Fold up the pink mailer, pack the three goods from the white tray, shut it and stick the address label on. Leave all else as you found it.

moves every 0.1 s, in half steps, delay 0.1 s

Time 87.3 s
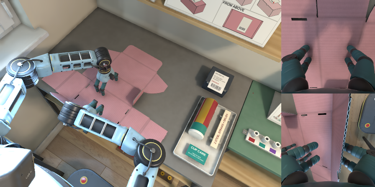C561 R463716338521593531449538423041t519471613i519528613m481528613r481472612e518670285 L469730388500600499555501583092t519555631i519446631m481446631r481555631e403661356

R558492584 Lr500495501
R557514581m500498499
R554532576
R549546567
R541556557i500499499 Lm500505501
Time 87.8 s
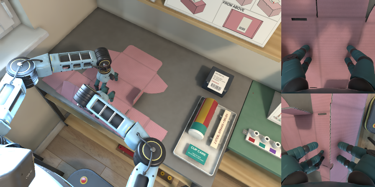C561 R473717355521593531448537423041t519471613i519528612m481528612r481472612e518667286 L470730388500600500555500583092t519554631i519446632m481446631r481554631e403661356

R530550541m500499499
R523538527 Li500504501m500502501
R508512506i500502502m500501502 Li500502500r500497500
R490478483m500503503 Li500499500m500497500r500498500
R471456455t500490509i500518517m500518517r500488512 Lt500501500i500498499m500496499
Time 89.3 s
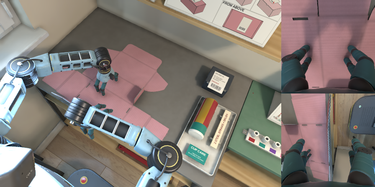C561 R468704325512597520446523419112t519434631i519566631m481566631r481434631e528660282 L470730388500600500556500583093t519556631i519447631m481445631r481552631e402660356

R529488382468500519500e566486448 Lt500498500m500499500r500505500
R529490382468500519500e563488444 Li500497500m500502500
R528488384468500519500 Lr500506500
R530500389465500520500 Lt500499501i500496501m500503501
R534520401463500521500
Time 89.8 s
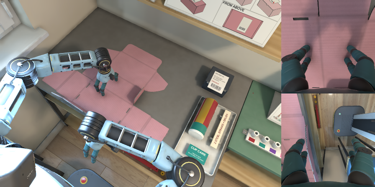C561 R474701301498600500445499417112t519434631i519567631m481566631r481434631e543657271 L470730388500600500556500583091t519554631i519447631m481444631r481553631e402661356

R528528425468500519500 Li500495501
R518522453477500512500 Li500495500m500501500
hold
Lt500501500m500501500r500501500
Li500495499r500501500
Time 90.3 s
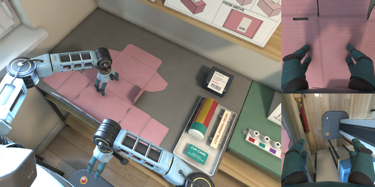C561 R479705289488598484445480419112t519434631i519566631m481566631r481434631e550662261 L470730388499600500556500583091t519554631i519447632m481445631r481557631e403661356

Lm500501500r500499500
Lt500501500i500494499
Lr500498500
R499502502 Lr500498500
Lt500502500r500498500
R499502502 Li500493499r500497500
Lm500502500
hold
Lm500502501
Li500493499
R502504505 Lr500498501
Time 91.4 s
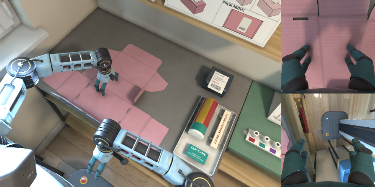C561 R478705289488598483446479419112t519434631i519566631m481566631r481434631e550663261 L470730388499600500556500583091t519554631i519446631m481445631r481555631e402661356

R515522520503498497500 Lt500503500
R531542535506496496500
R537562540511496494500 Lt500502499i500500499
R533576534515496491500 Li500504500r500498500
R524586526518498488500 Li500505501
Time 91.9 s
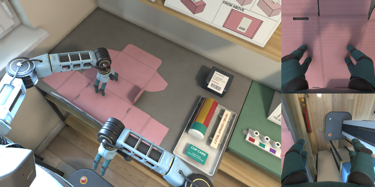C561 R483712294491599486447484417112t519434631i519567631m481566631r481434631e551665260 L470730388500600500556500583098t519555631i519440630m481446631r481555631e402661356

R518590519521500487500 Lm500501501
R517578521521500487500 Li500504501
R519560528517500490500
R523536538 Lt500500501i500504501
R526516546506500496500 Lt500499501i500504501
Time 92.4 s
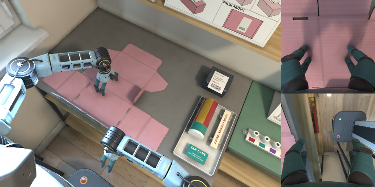C561 R487728299499600498446498416112t519434631i519567631m481566631r481434631e551670258 L470730388501600499556500583096t519556630i519443631m481446631r481555631e402661356

R525500552 Li500505501r500498501
R519490556
R510484563 Lt500498501i500505501
R499480569 Lm500500501
R482474573 Li500505501r500498501
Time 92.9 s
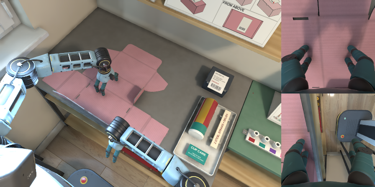C561 R491728310500600500446500416112t519434631i519567631m481566631r481436632e549670260 L470730388500600500556500583095t519556631i519444631m481446631r481554631e402661356

R467474571r500497499
R448482560 Lt500498500i500505501
R434492548 Lt500497500i500505501
R423506528r500498499 Lr500499501
R420516509
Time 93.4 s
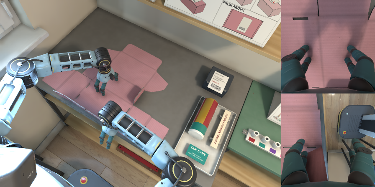C561 R482724323500600500446500416112t519434631i519567631m481566631r481434631e540668271 L470730388501600500556500583094t519555631i519445631m481445631r481554631e402661356

R429520489 Li500506501
R440520476
R462514477
R486506487r500502500
R526492509r500503501 Lr500499500
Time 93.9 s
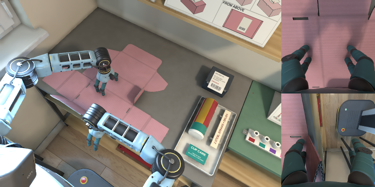C561 R470727320500600500446500416112t519434631i519567631m481566631r481431630e533670277 L470730388501600500556500583093t519554631i519445631m481446631r481554631e402661356

R561480524r500504501
R590478515
R600480491r500503501 Lt500498501
R595482461r500502501
R588480438t500506500i500494500m500494500r500507500
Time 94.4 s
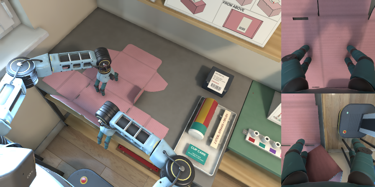C561 R483724321500600501446500416112t519434631i519567631m481566631r481434631e539668272 L470730388501600500556500583093t519554631i519445631m481446631r481554631e402661356

R587474435r500506500
R589468445498502499500t500510500i500489500m500489500r500510500
R579474464497512503500t500512500i500488500m500488500r500512500
R564488482496524505500t500512500i500488500m500488500r500512500
R550500495496534509500t500512499i500488500m500488499r500512499
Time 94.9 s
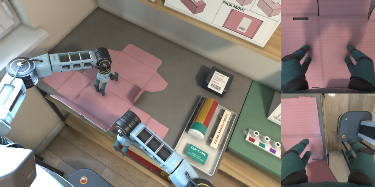C561 R501718311499600501444500417091t519447631i519554631m481553631r481447631e553666256 L470730388500600500556500583092t519554631i519446631m481446631r481554631e402661356

R541506505495540511500t500512491i500488493m500488492r500512491
R536510507497544512500t500514486i500488488m500487487r500514487
R535512509497546512500t500515483i500483482m500484483r500516483
R535512509497546512500t500512487i500486485m500487486r500513486
R535512511497546512500t500508492i500489489m500490490r500510490e508502475 Lt500499500
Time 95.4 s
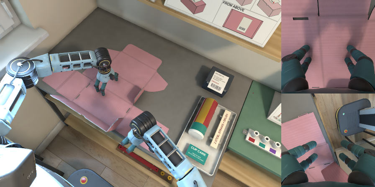C561 R509720312491600500422492438048t519469616i519533618m481533618r481468617e556667249 L470730388500600500556500583092t519554631i519446631m481446631r481554631e402661356

R533512510497544512500t500503497i500496496m500496496r500503496
R534512508497544512500t500502498i500498497m500498497r500502497 Li500505501
R534512508497546512500t500501499i500499499m500499499r500501499
R535512509497546512500t500504498i500494497m500494497r500506497 Li500504502
R535512509497546512500t500501499i500498499m500498499r500502499
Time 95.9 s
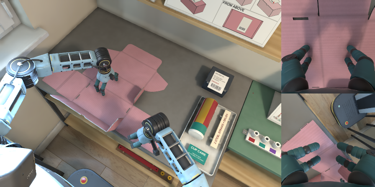C561 R516722313482598502407484466035t519475610i519526610m481526611r481474610e558668244 L470730388500600500556500583092t519554631i519446631m481446631r481554631e402661356

R535512509497544512500t500499500i500500499m500500499r500500499 Lt500499501
R534512508499544513500r500498500
R533510510499546513500 Li500504501
R533512510497546512500 Lm500499500
R534512508497546512500
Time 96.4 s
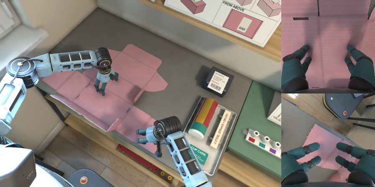C561 R523724315475596507403475498034t519475609i519525609m481525609r481475609e559669239 L470730388500600500556500583092t519554631i519446632m481446632r481554631e402661356

R534512508497546512500 Lm500499499
R534512508497544512500
R534512508497544512500
R533512510497546512500
R533510510497546512500 Li500503500
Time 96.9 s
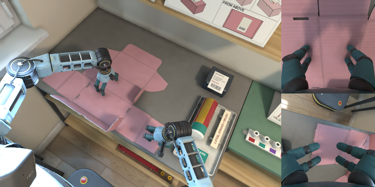C561 R530727317470594514410467529034t519475609i519525609m481525609r481475609e559671235 L470730388499600500556500583092t519554631i519446631m481445631r481554631e402661356

R531510509498544510500
R524508506499530508500 Li500503501
R512504503500516504500 Lt499499500
Lm500500501
hold
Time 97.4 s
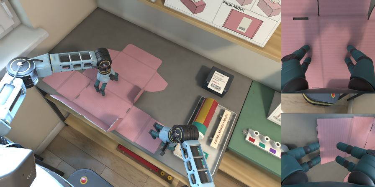C561 R535728318468593520422462549034t519475609i519525609m481525609r481475609e560672232 L470730388500600501556500583092t519554631i519446631m481445631r481554631e402661356

Lt500499500i500503501
hold
R499508502
R499518502 Lm500501500
R497528501
R497532501 Li500502501
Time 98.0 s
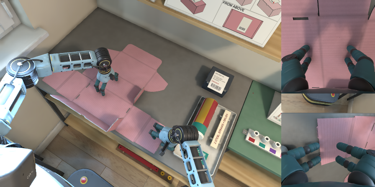C561 R535730318468593520422462549034t519475609i519525609m481525609r481475609e560672232 L470730388500600500556500583092t518554631i519446631m481445631r481554631e402661356

R494528504
R491516507
R487508510 Lm500501501r500500501
R484502511
R487502510
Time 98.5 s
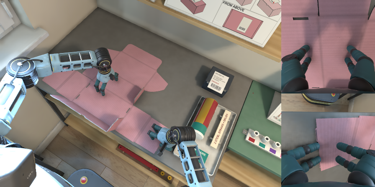C561 R534734319468593520422462549034t519475609i519525609m481525609r481475609e559674233 L470730388500600500556500583092t518554631i519446631m481445631r481555631e402661356

R488502508
R488496508
R488484508r500500501 Lm500501500
R488468508 Li500501501
R485454509t500501499 Lr500499500
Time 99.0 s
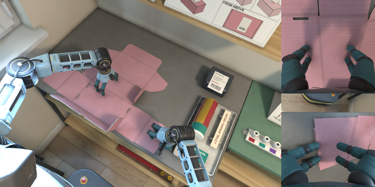C561 R533732319468593520422463550035t519474611i519525609m481525609r481474611e559673233 L470730388500600500556500583092t518554631i519446631m481445631r481555631e402661356

R481446514t500502499i500498499m500498499r500503499
R476446516t500504498i500495498m500495498r500506497 Lt501500500m500502501
R470446520
R463446525e500478526
R454448530
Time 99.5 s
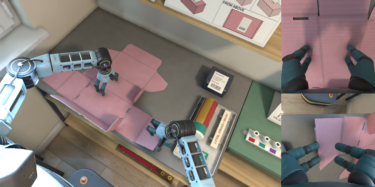C561 R531721321469593520422463550030t519475609i519521608m481521608r481475610e560670235 L470730388500600500556500583092t519554631i519446631m481445631r481555631e402661356

R449454532t500502500r500504499
R446462535t500502500i500501501m500501501 Lt500500501
R442470538t500501501i500502501m500502501r500502500 Lm500502500
R458468527502500505500t500499501r500500501
R491462507506500511500i500502501m500502501 Li500500501
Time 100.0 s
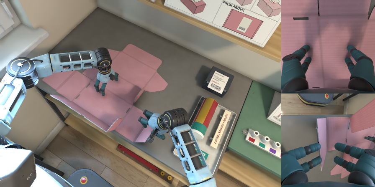C561 R522711327469593520421463549027t519478607i519521608m481521608r481478607e559666242 L470730388500600500556500583092t519555631i519446632m481446631r481555631e402661356

R530472480510500513500i500502501m500502501
R563502460t500498501i500503501m500503501r500498501 Li500500501
R573542453t500499501 Lt500501499i500500501
R563578460 Li500499500
R542602474 Li500500499
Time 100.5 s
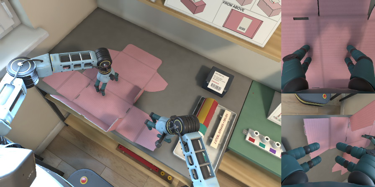C561 R529711322463590524424456548033t519475609i519524609m481524609r481476609e560667235 L470730388499600500556500583092t519554631i519446632m481446631r481554631e402660356

R521616487
R493600506
R464562524
R446514535 Li500500501m500501501
R440474537
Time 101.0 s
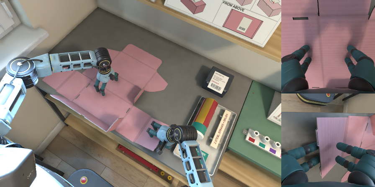C561 R530730321463590524424456548034t519475610i519525609m481525609r481475609e559673232 L470730388500600500556500583093t519555631i519446630m481446631r481555631e402661356

R446448535 Lt499500501r500499501
R451432533497500497500 Li500500501
R452422531494500493500
R448414534492500488500 Li500499501
R445414537492500488500
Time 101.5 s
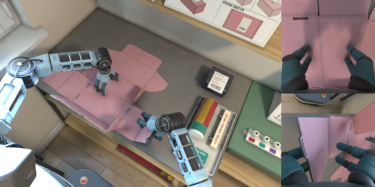C561 R520718328465591522423459549034t519475610i519525609m481525609r481475609e558671241 L470730388500600500556500583093t518555631i519446631m481446631r481554631e402661356

R439416539492500488500
R433422543493500491500 Li500499500
R427430547493500491500
R420440550495500491500 Lt500498500i500503501m500504501r500496501
R415452555495500491500 Lt500494500i500509501m500510501r500490501
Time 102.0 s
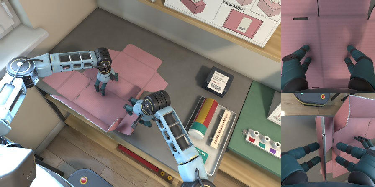C561 R507702336473595517420468551034t519475610i519525609m481525609r481475610e553663257 L470730388500600500556500583093t518555631i519446631m481446631r481554631e402660356

R410466557495500491500 Lr500491501
R407478560495500491500 Lt500495501i500508501m500509501
R409490559t500500499 Lt500497501i500506501m500506501r500494501
R413502556498500495500 Lt500498501i500505501m500504501r500495501
R448496534498500495500r500501500 Lt500499501i500503501m500503501r500497501
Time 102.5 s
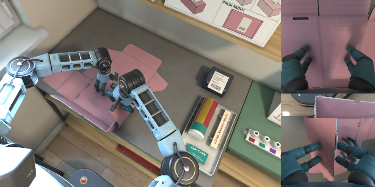C561 R488696348478597513418474551034t519475609i519525609m481525609r481475610e539657274 L470730388500600500556500583091t518553631i519446631m481446631r481554631e402660356

R503472499497500492500 Lt500499500r500498500
R547442472497500492500 Li500502500m500502500
R566418459495500491500t500500501 Lm500501500r500499500
R557422464495500491500 Lt500500501i500501500
R534448478
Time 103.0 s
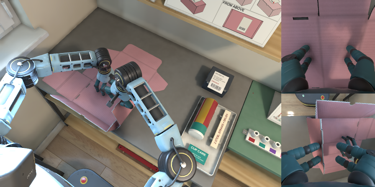C561 R491686346483598511417480552034t519475609i519525609m481525609r481475610e536652276 L470730388500600500556500583091t518553631i519446631m481446631r481553631e402661356

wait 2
Rr500499500
R502500501
Lt500501500r500500501
Lm500500501
Rt500498503i500502503m500502503r500499503
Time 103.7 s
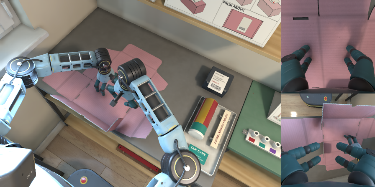C561 R494682344485598510417482552033t519475610i519525609m481525609r481475610e537648275 L470730388500600501556499583091t518553632i519446631m481446631r481553631e402660356

Rt500489512i500511512m500511512r500490512
Rt500476519i500525520m500525520r500475520
Rt500468517i500534518m500534518r500465518
Rt500471509i500530511m500530511r500470511
Ri500517504m500517504r500483504
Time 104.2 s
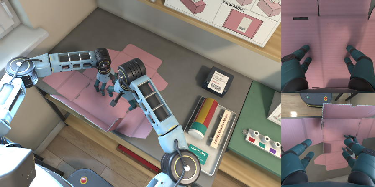C561 R494682344485598510417483552089t519447630i519552630m481552630r481448630e537648275 L470730388501600500556499583091t518553632i519446631m481446631r481553632e402661356

Rt500492500i500509500m500509500r500491500
Ri500504500
hold
R488510512497500497500t500511500i500489500m500490500r500511500 L498506504499496502500t500493500i500512501m500513501r500488500
R462526532493500491500t500508502i500488503m500489503r500511503 L497478512497490501500t500482500i500527500m500528500r500473499
R439542550487500484500t500503500i500497500m500496500r500503500 L489462521496480498500t500472499i500542496m500543496r500458495
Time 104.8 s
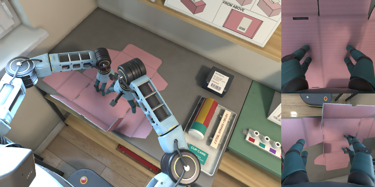C561 R494682344486599509417483552111t518436631i519564632m481564631r481436631e537648275 L470730388501600500555500583090t518553631i519447631m481446631r481553632e402661356

R424548559487500479500t500503499i500498499m500497499r500502499 L474462526494468498500t500471496i500542491m500543490r500457490
R425556553489500480500t500502499r500500498 L462474527492458494500t500478494i500531489m500531487r500469487
R437568540494500484500t500504499m500497499r500502499 L460488526492454494500t500515497i500477497m500478495r500522495
R461556525t500503501i500497501m500496501r500503501 L470496520493466497500t500512489i500481487m500480488r500520488
Rt500513501i500481502m500481502r500519502 Lt500506484m500485486r500515486
